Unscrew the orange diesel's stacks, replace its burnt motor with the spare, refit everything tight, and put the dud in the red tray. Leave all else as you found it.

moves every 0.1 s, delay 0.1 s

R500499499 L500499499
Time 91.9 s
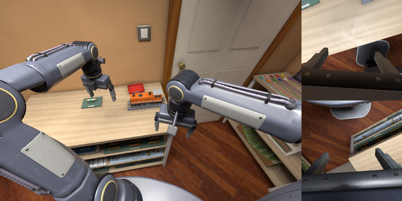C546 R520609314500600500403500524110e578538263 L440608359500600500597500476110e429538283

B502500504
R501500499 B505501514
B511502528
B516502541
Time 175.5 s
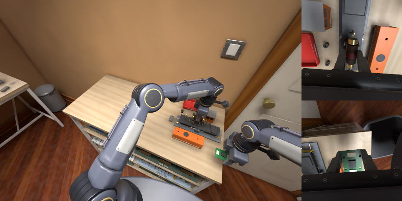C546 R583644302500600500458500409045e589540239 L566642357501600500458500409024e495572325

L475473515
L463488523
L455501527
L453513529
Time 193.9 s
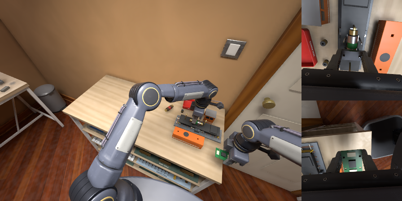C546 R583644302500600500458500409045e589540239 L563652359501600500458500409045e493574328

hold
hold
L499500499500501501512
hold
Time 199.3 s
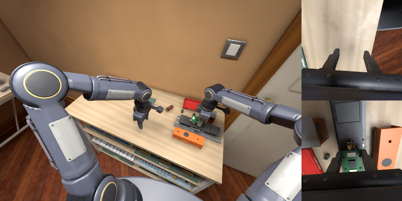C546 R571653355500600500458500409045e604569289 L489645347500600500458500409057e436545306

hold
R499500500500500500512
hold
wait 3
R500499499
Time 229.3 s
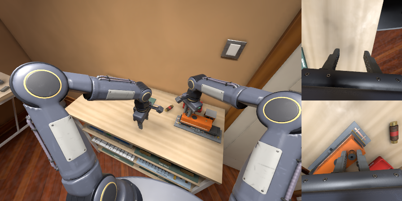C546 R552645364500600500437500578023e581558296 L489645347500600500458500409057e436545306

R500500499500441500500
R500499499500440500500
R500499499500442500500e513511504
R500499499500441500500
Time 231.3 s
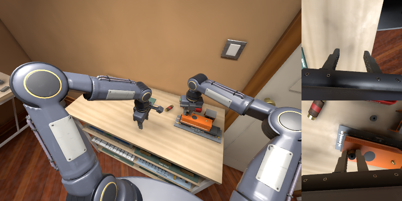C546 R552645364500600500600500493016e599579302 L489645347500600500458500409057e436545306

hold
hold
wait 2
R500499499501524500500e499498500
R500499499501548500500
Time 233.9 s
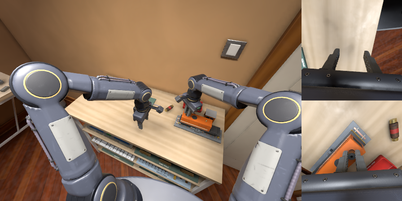C546 R552645364500600500481500598016e578557296 L489645347500600500458500409057e436545306

R499499499500534500500
R499499499500513500500
hold
hold
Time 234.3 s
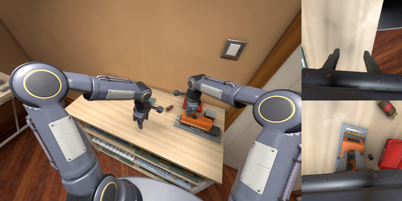C546 R552645364500600500511500599016e576556296 L489645347500600500458500409057e436545306

R500499499500501500513
hold
hold
hold
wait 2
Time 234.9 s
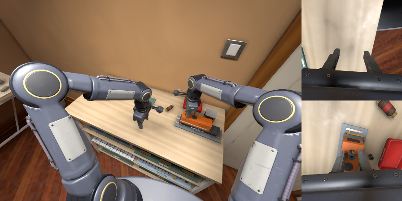C546 R552645364500600500512500599029e576556296 L489645347500600500458500409057e436545306

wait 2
R500488499500499500500
R501477499500497500500
R506475503501490500500
R513483509500482500500
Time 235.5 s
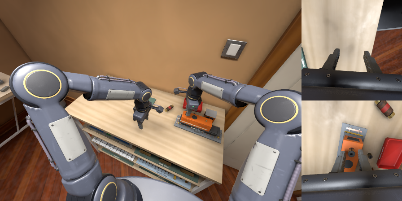C546 R552639364500600500508500600029e576554294 L489645347500600500458500409057e436545306

R523501518500469500500
R530519523500459500500
R531531523500452500500
R528537521500449500500e520536522
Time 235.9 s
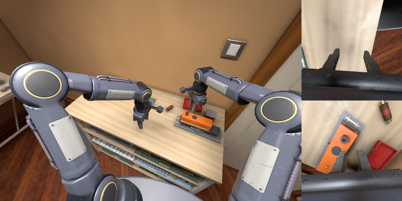C546 R563642372500600500461500592029e582563300 L489645347500600500458500409057e436545306

R522540517500452500500
R517538512500460500500
R510529507501473500500
R505521503501483500500
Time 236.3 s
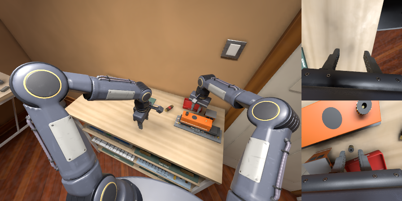C546 R571658379500600499414500551029e587576307 L489645347500600500458500409057e436545306

R501510500
R500503499500498500500
R500499499
hold
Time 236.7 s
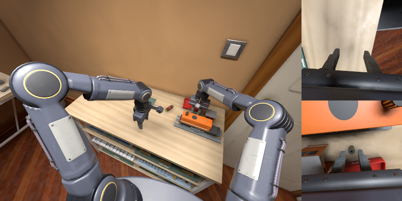C546 R572663380500600500409500542029e588577307 L489645347500600500458500409057e436545306

R500500499
R500507499
R500515499
R500517499
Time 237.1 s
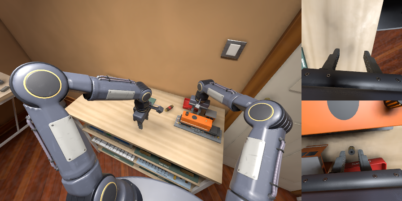C546 R572666380500600500409500542029e588579308 L489645347500600500458500409057e436545306

R500514499
R500507499
hold
hold
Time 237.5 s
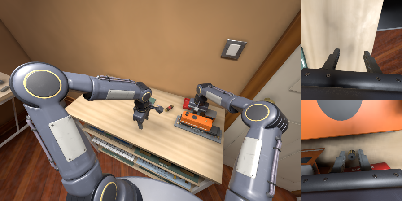C546 R572670380500600500409500542029e588580309 L489645347500600500458500409057e436545306

R500499499501500500480
hold
hold
hold
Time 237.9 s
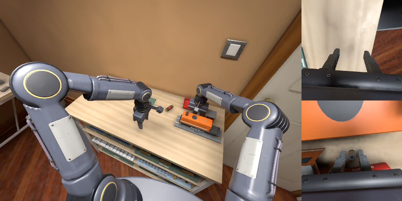C546 R572670380500600500409499542029e588580309 L489645347500600500458500409057e436545306

hold
hold
hold
hold
R499487499500498499500
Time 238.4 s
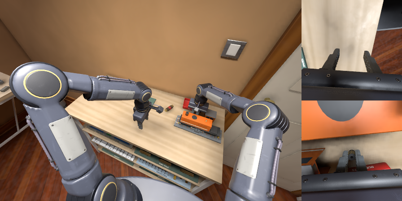C546 R572670380500600500409500542016e588580309 L489645347500600500458500409057e436545306

R499475499500493499500
R500468497500475500500
R501471494500456500500e510494491
R502474491500447500500e513496490
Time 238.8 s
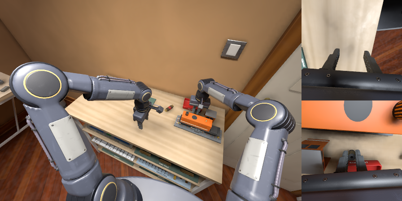C546 R572659379500600501400500509016e590576306 L489645347500600500458500409057e436545306

R502477490500445500500e512496490
R502480488500444500500e512496490
R502482487500444499500
R503484486500445499500
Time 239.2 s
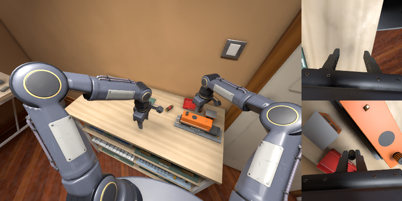C546 R573650374500600501425500434016e595573301 L489645347500600500458500409057e436545306

R503485485500443500500
R503487484499443500500
R503488483500444500500e514500488
R502488482500444500500e515500487
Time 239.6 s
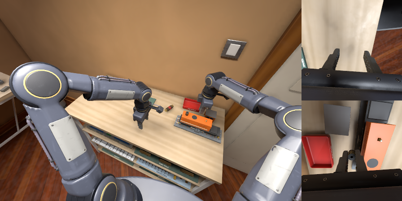C546 R574644368500600500497500400016e600571295 L489645347500600500458500409057e436545306

R503489481500445500500e514500487
R503490480500444500500e514499486
R504492479500445499500e514500485
R504494477500447500500e514500484
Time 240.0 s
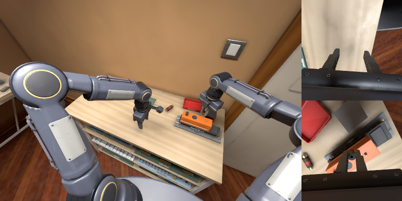C546 R576641360500600500570500429016e607571288 L489645347500600500458500409057e436545306

R504496478500454500500e513500484
R503500482500464500500e511502488
R501503488500475500500
R500503494500488500500
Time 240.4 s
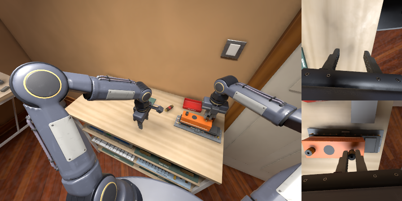C546 R577641353500600501597500476016e611571283 L489645347500600500458500409057e436545306

R500501498500496500500
hold
hold
hold
R499501499
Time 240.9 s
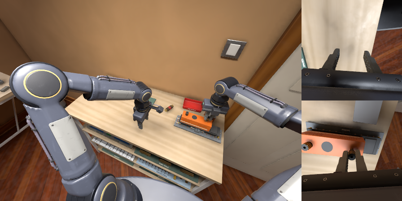C546 R577641352500600500598500479016e612571283 L489645347500600500458500409057e436545306

R499502499
R499504499
R500505499
R500505499
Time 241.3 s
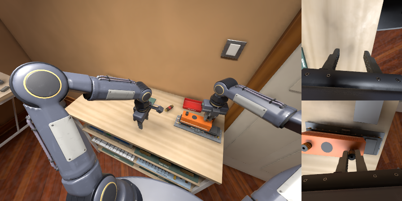C546 R577643352500600500598500479016e612572283 L489645347500600500458500409057e436545306

R500505499
R500505499
R500505499
hold
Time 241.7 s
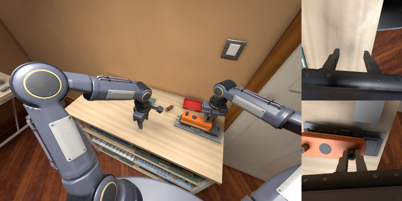C546 R577645352500600500598500479016e612573283 L489645347500600500458500409057e436545306

hold
R500501499500525500500
R500501499500550500500
R500501499500560500500e492490501
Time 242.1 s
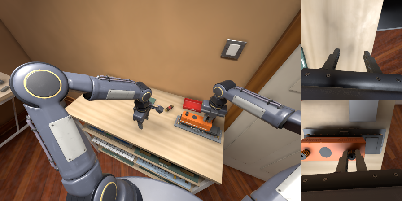C546 R577645353500600500585500447016e610570283 L489645347500600500458500409057e436545306

R500501499500562500500
R500501499500563500500
R500501499500562500500
R500501499500563500500e490490500
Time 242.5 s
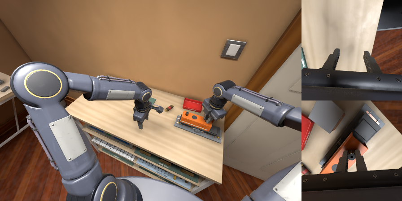C546 R577645353500600500512500401016e606565283 L489645347500600500458500409057e436545307

R500501499500562500500
R500501499500561500500
R500501499500562500500
R500501498500562501500
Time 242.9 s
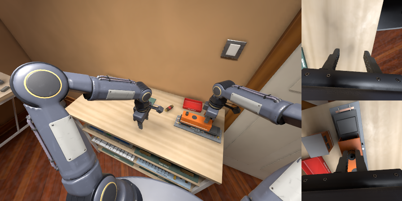C546 R577645353500600500431500428016e601560283 L489645347500600500458500409057e436545306

R500501498500563500500e490492500
R500501498500563500500
R500501498500562500500
R500501498500563500500
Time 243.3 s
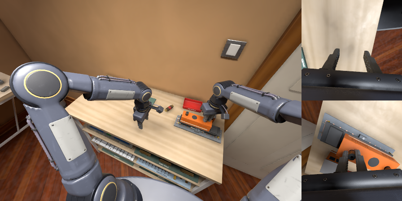C546 R577645353500600500401500511016e597556282 L489645347500600500458500409057e436545306

R500501498500562500500
R500501498500563500500e489494502
R500501498500563500500
R499501498500562500500
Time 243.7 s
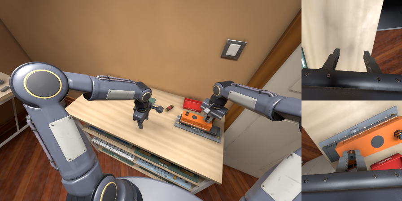C546 R577645353500600500446500584016e591553283 L489645347500600500458500409057e436545306

R499501499500562500500
R499501499500562500500
R499501499500559500510e489496502
R500501499500538500507
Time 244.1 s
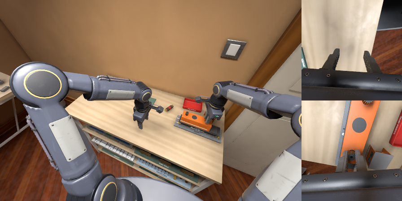C546 R577645353500600500530500595016e586550283 L489645347500600500458500409057e436545306

hold
hold
R499500499
hold
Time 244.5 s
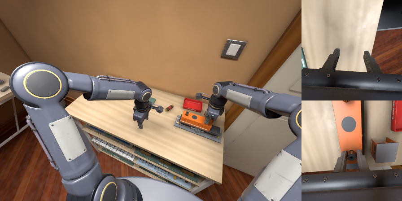C546 R577646352500600500542500591023e585550283 L489644347500600500458500409057e436545306

R499498499500496500500
R500499499500477500500
R500500499500455500500
R500500499500443500500
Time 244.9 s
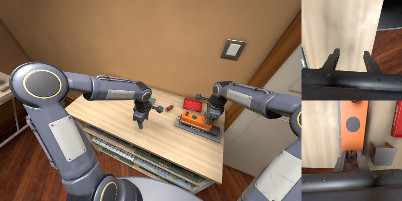C546 R577646352500600500511500599023e587551283 L489644347500600500458500409057e436545306

R500499499500441500500
R500499499500442500500e515508499
R500499499500442500500
R500500499500441500500
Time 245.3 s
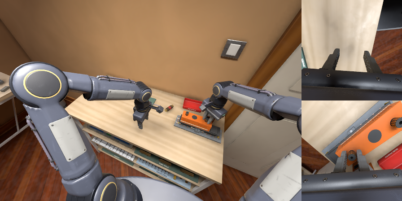C546 R577645352500600500431500573023e593554283 L489645347500600500458500409057e436545306

R499500499500442500500
R499500499500442500500
R500499499500441500500
R500499499500441500500e514511501
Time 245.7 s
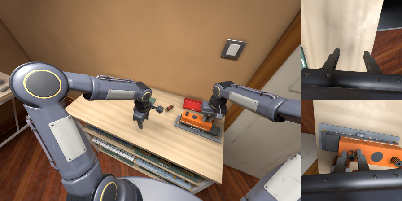C546 R577646352500600500400500495023e597557282 L489645347500600500458500409057e436545306

R500499499500442500500
R500500499500441500500
R499500500500441500500
R500499499500442500500e512512502
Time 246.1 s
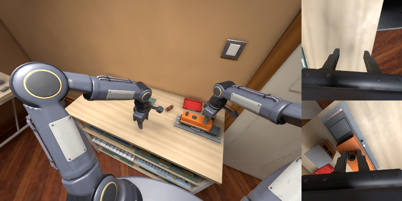C546 R577646352500600500437500422023e602561283 L489645347500600500458500409057e436545306

R500499499500440500500
R500499499500441500500
R499499500500442500500
R500500499500441500500e511514502
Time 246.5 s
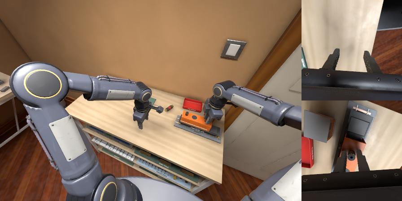C546 R577646352500600500518500402023e607566283 L489645347500600500458500409057e436545306

R500500499501441500500
R500500499501441500500
R499499499500445500486e509513502
R499499499500464500500
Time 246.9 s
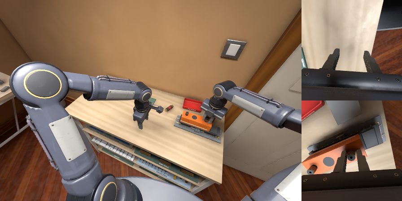C546 R577646352500600500585500447023e611571283 L489645347500600500458500409057e436545306

hold
hold
hold
hold
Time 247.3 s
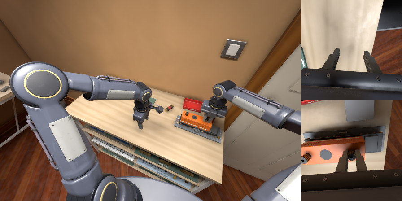C546 R577646352500600500591500458016e612572283 L489645347500600500458500409057e436545306

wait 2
R500499499500525500500
R500499499500549500500
R500499499500559500500e491489500
R500499499500561500500
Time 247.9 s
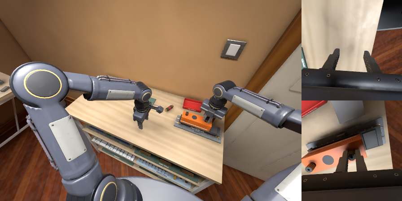C546 R577646352500600500563500422016e609568283 L489645347500600500458500409057e436545306

R500499499500562500500
R500499499500562500500
R500499499500562500500e490491501
R500499499500562500500
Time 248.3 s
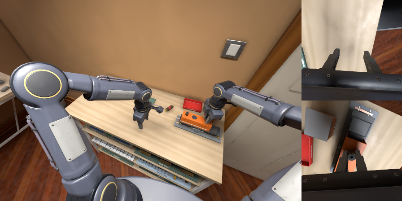C546 R577646352500600500478500402016e604563283 L489645347500600500458500409057e436545306

R500499499500561500500
R500499499500563500500
R500499498500561500500
R500499498500562500500e490493501
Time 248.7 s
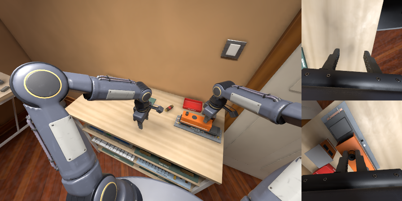C546 R577646353500600500410500456016e599558282 L489645347500600500458500409057e436545306

R500499498500562500500
R500499499500561500500
R500499499500561500500
R500499499500562500500
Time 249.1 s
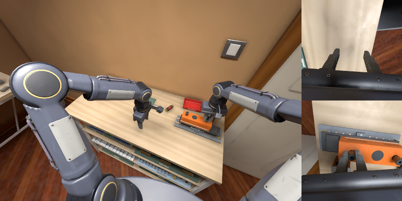C546 R577646352500600500409500542016e594555283 L489645347500600500458500409057e436545306

R500499499500562500500
R500499499500561500500e490494501
R500499499500561500500
R500499499500558500510
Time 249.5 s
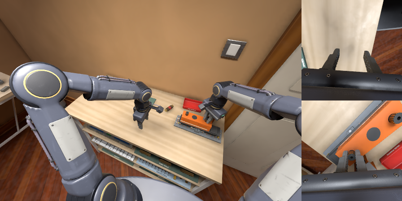C546 R577646352500600500477500597016e589552283 L489645347500600500458500409057e436545306

R500499499501536500507
R500499499501514500500
hold
hold
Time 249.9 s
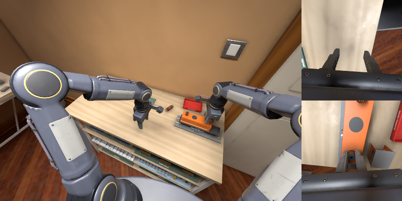C546 R577646352500600500521500598024e586551283 L489645347500600500458500409057e436545306

hold
R499499499500496500500
R499499499500476500500
R500500499500454500500
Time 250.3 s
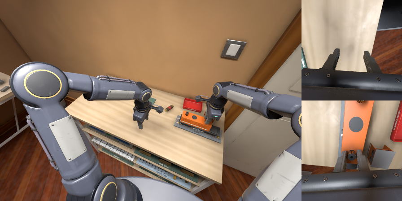C546 R577646352500600500515500599023e587551283 L489645347500600500458500409057e436545306

R500500499500444500500e514509500
R500499499500441500500
R500499499500441500500
R500499499500442500500
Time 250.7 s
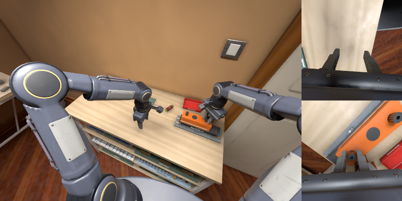C546 R577645352500600500438500579023e593554282 L489644347500600500458500409057e436545306

R499500499500442500500
R500499499500440500500e514510501
R500499499500441500500
R500499499500441500500
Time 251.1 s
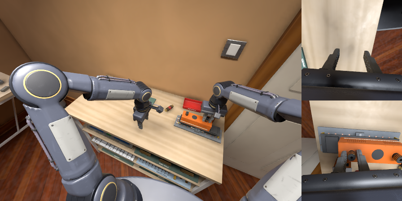C546 R577645352500600500400500505023e598557282 L489645347500600500458500409057e436545306

R499500499500442499500
R499500499500440500500e513511501
R500500499500440500500
R501499499500442500500
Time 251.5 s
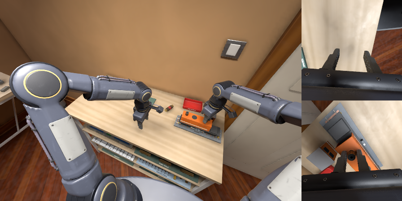C546 R577646352500600500430500428023e603561283 L489645347500600500458500409057e436545306

R499499499500441500500
R499499499500442500500e512513501
R500500500501442500500
R500500499500441500500
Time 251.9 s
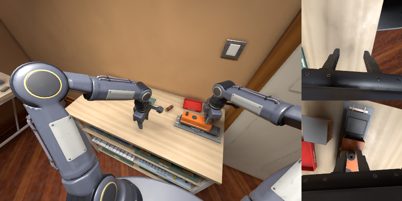C546 R577646352500600500509500400023e607566283 L489645347500600500458500409057e436545306

R500499499500442500500
R499499499500440500500e510515502
R500499499500442500500
R500500499500446500486
